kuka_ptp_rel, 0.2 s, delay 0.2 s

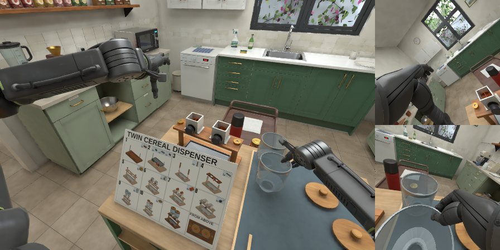R joints 63 21 -63 63 33 -58 76, 715 -114 143, 16 34 -93, 90 -43 0, 0, tips 14 37 104, 17 47 105, 5 44 105, -10 38 101, -23 42 92. L joints 132 71 -115 116 50 -61 66, 575 330 451, 50 9 -86, -85 -15 -50, 81, tips 13 26 94, 17 -104 94, 3 -105 96, -10 -105 93, -25 -101 75. Torso joints 851. Base. Head 25 36. Camera 134 38 657, 73 34 -59, 42 -91 0

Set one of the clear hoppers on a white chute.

R: PTP_REL {A1 3.26, A2 2.17, A3 0.53, A4 2.34, A5 1.69, A6 -5.08, A7 2.56}
